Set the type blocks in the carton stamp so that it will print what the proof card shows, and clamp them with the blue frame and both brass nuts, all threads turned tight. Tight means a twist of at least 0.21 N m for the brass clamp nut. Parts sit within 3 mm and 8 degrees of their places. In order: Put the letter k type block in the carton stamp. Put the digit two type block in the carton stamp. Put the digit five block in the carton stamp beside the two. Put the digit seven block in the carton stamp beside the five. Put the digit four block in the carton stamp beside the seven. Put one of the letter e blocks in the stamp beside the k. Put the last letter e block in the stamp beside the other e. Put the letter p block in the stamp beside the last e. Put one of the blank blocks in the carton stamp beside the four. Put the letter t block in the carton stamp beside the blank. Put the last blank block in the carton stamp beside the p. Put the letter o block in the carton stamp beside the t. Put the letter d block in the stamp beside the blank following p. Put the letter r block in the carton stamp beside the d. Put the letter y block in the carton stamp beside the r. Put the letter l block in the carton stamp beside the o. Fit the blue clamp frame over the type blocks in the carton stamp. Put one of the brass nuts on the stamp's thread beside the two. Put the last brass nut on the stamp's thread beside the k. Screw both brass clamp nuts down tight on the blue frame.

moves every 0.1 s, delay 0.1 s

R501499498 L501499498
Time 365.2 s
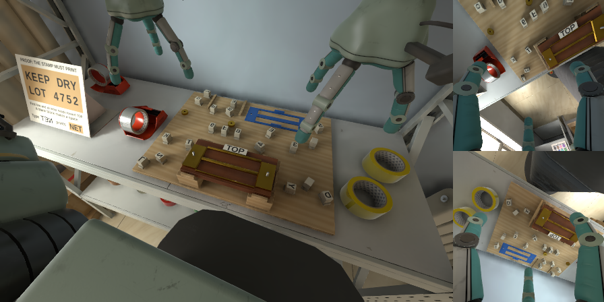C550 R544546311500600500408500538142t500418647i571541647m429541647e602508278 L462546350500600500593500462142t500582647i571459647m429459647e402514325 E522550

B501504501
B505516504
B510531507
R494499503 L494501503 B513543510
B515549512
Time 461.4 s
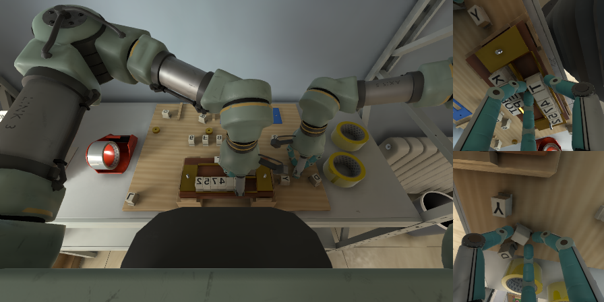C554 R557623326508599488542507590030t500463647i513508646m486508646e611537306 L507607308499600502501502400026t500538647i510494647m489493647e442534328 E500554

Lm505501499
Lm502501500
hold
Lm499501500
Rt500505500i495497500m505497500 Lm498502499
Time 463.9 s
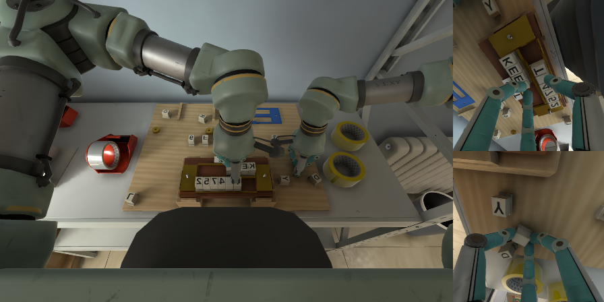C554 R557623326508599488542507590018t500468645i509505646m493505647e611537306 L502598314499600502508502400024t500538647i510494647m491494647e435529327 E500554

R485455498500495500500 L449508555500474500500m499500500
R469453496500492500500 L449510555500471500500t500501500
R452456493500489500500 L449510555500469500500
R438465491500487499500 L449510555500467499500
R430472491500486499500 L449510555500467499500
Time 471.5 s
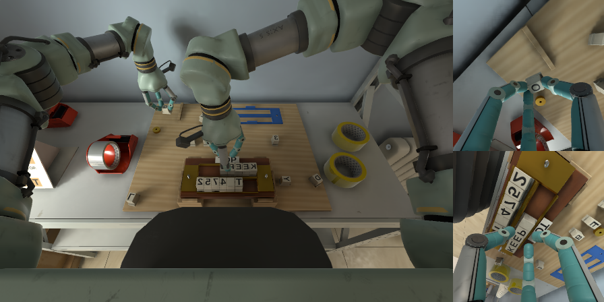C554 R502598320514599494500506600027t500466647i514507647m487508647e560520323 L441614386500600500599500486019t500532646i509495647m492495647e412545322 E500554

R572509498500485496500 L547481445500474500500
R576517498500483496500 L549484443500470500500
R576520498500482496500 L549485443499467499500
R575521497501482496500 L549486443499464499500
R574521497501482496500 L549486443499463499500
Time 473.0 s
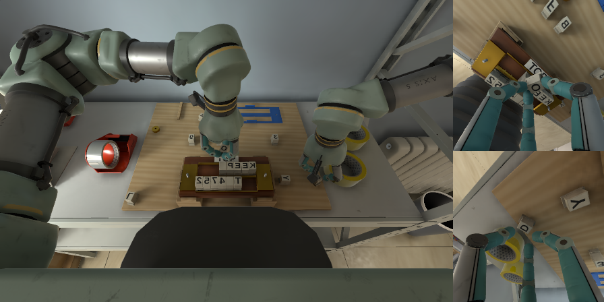C554 R566615319524597505455507589027t500466647i514507647m487508647e611522302 L499594317500600500526500597019t500532646i509495647m492495647e428542328 E500554

L539499453499480500500
L528507465500486500500
L517513477500491500500
L507512488
hold
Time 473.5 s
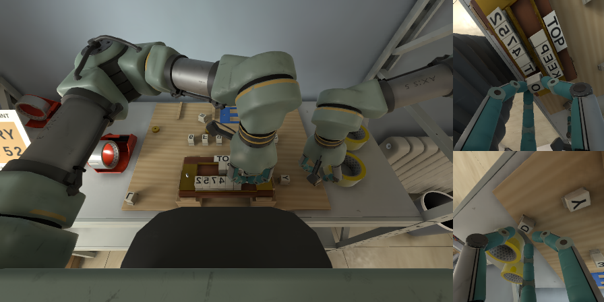C554 R566615319525597505455507589027t500466647i514507647m487508647e610522303 L512596302499600500502500600019t500532646i509495647m492495647e449546330 E500554

hold
hold
hold
hold
hold
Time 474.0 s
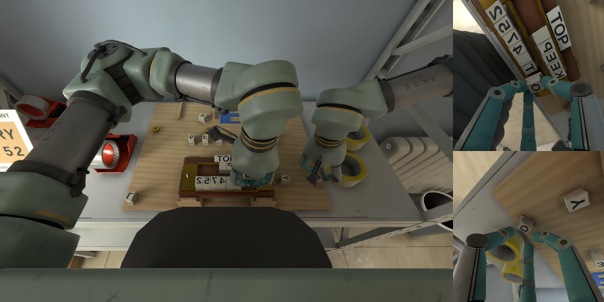C554 R566615319525597505455507589027t500466647i514507647m487508647e610522302 L513597301499600500501500600019t500532646i509495647m492495647e450548329 E500554

R498498499 L498499499
R497498499 L496499499
hold
L497499499
R498499499
hold
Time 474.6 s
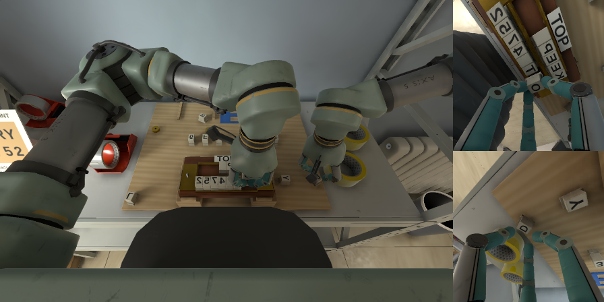C554 R566615319525597505455507589027t500466647i514507647m487508647e610522303 L512597301499600500501500600019t500532646i509495647m492495647e450548329 E500554

hold
R499506499 L499499500500498498500
R499514499 L500500500499497497500
R499520499500501500500 L500506500
R499521499 L499512499
R499514500 L498516499e495519500
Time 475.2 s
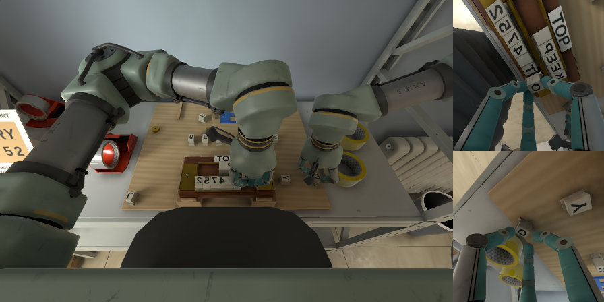C554 R566618319525597505455507589027t500466647i514507647m487508647e609525304 L513598301502600499499501600019t500532646i509495647m492495647e448549330 E500554

L498517498e495518500
L498514499
R499500498 L498511499
L498506499
L498504499
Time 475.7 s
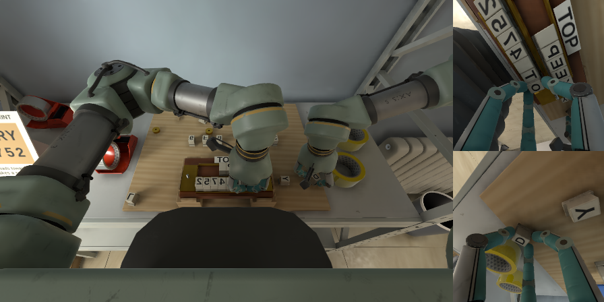C554 R565624319525597505456507589027t500466647i514507647m487508647e609528306 L512606301502600499499501600019t500532646i509495647m492495647e448556329 E500554

hold
hold
hold
Lt500510500i503498500m494497500
Lt500515499i504497500m492495499
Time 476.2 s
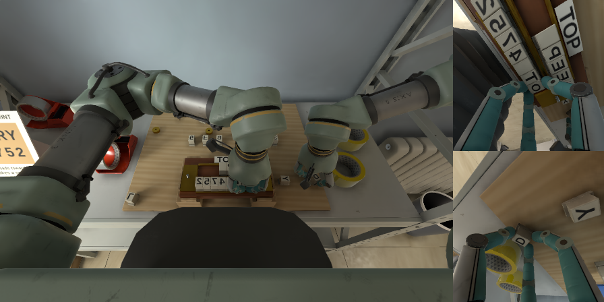C554 R566624319524597505456507589027t500466647i514507647m487508647e609528306 L512607302502600499499501600018t500533646i509496647m492495647e447557329 E500554

Lt500518498i506497500
Lt500509500i503498501m496497501
Lt500504502i500501500m501501501
L499500500500500499500t500499503i498501500m503502501
Li497502500m504502500
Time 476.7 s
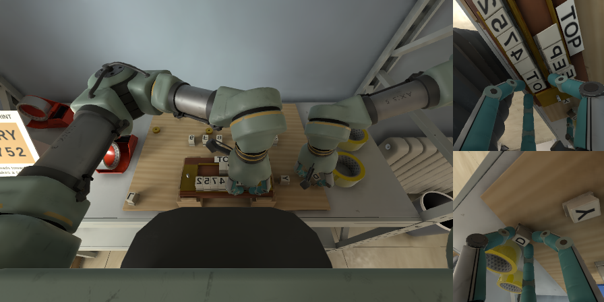C554 R566623319525597505456507589027t500466647i514507647m487508647e609528306 L512607301502600499499501600035t500544644i513493647m485491647e447557330 E500554

L499500500i498501500
Lt500502501
Lt500502501
Lt500501501
Lt500501501
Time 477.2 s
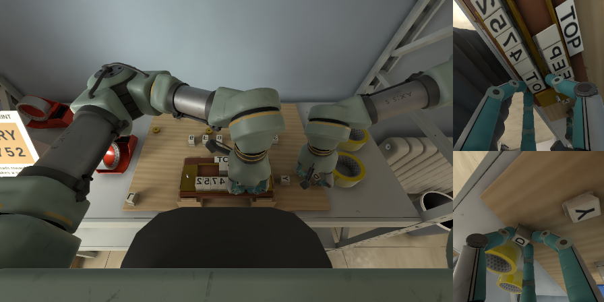C554 R566624319525597505456507589027t500466647i514507647m487508647e609528306 L512607301503600499499501600028t500540646i511495647m489493647e447557329 E500554

Lt500501501
Lt500501501
Lt500501501
Rt500503500i495497500m504497500 Lt500501501
Rt500502500
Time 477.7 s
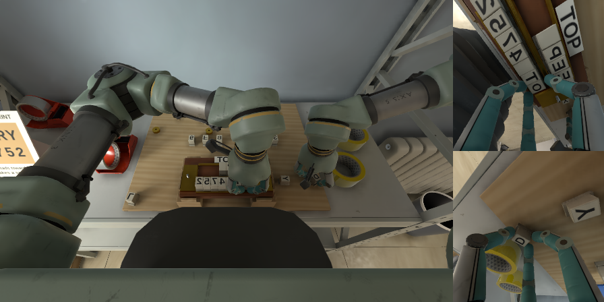C554 R566624319525597505456507589027t500466647i514507647m487508647e609528306 L512607301503600499499501600027t500539647i511495647m489493647e447557329 E500554

hold
Rt500502499i495497499m505497499
Rt500503498i493497498m506496498
Rt500505497i492496497m507496498
Rt500506497i493495497
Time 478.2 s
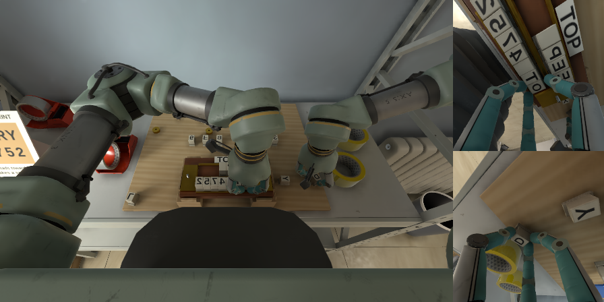C554 R566623319524597505456507589020t500467647i509506647m491505647e609528306 L512607301503600499499501600026t500538648i511495647m489493647e447557329 E500554

Rt500507497i494494496m505497497
Rt500508498i496494496m504497497
hold
hold
L499490499
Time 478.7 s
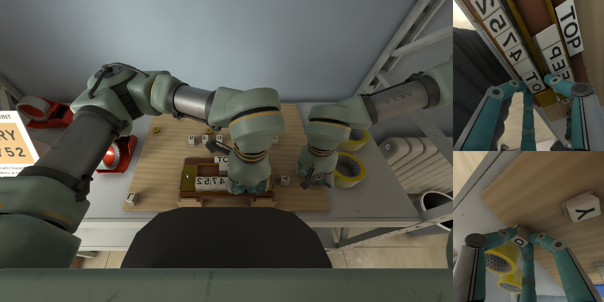C554 R566624319524597505456507589018t500468646i508505647m493505647e609528306 L512607301503600499499501600026t500539648i511495647m489493647e447557329 E500554

R499497499 L498481501500499500500
R499489499 L494473512500496500500
R498479499 L488474526500492500500
R493465499500501500500 L480484545500486501500i500499500
R485456499500504500500 L474497558500481501500i501499500
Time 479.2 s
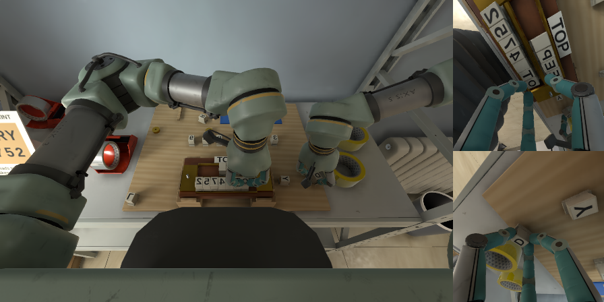C554 R565621319524597505456507589018t500468646i508506647m493505647e609526305 L511600305503600499495501600027t500540648i511495647m489493647e445552330 E500554

R467454500500507500500 L471507567500476501500
R450459500500510499500 L469512569500473500500
R436467500500512499500 L469513570501470501500
R429475500500513500500 L469513570501469501500
R426480500500514500500 L470513570501468501500m499500500
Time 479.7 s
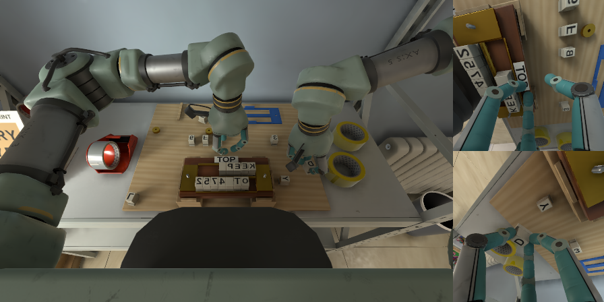C554 R552605319525597503465507593018t500468646i508506647m493505647e598516309 L500602332502600499462501593028t500540648i512494647m489493647e429552328 E500554

R426482499499515500500 L470513569501469501500
R425482499500515500500 L471513569501470501500e501510500
R425482499500514501500 L471513568501472501500
R425483499500514501500 L473514564500476501500
R427485499500513501500 L476514557500481501500
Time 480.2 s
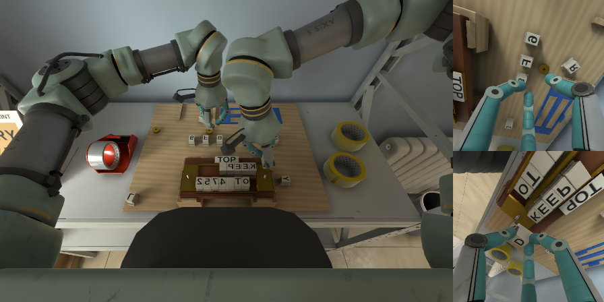C554 R521597320526597497485507599018t500468646i508506647m493505647e571513319 L488608361500600499426501567028t500540648i512494647m488493647e427554327 E500554

R433493499500511501500 L482515544501488500500
R442502499500508501500 L487514530501493500500
R459512499500506500500 L494510515
R476518499 L498504506
R491515499
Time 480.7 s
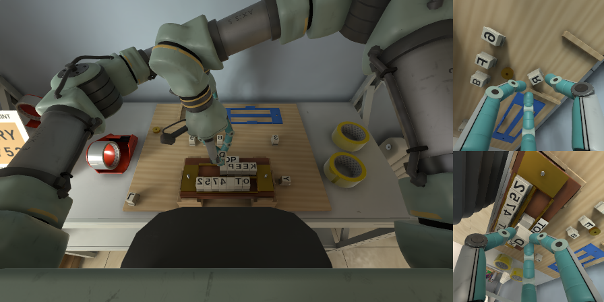C554 R495595320525597493500507600018t500468646i508506647m493505647e547516321 L481614379500600499415501552028t500540648i512494647m488493647e433556328 E500554

R498508499
hold
R501500499501500501500
hold
hold
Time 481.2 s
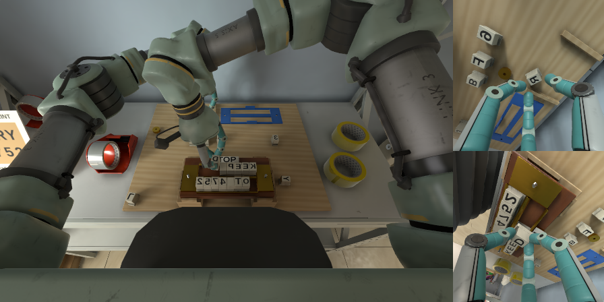C554 R492599320525597493502507600018t500468646i508506647m493505647e543519322 L481615380500600499415500552028t500540648i512494647m488493647e433556328 E500554

hold
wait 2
R502498498 L503498498
hold
hold
R502499499
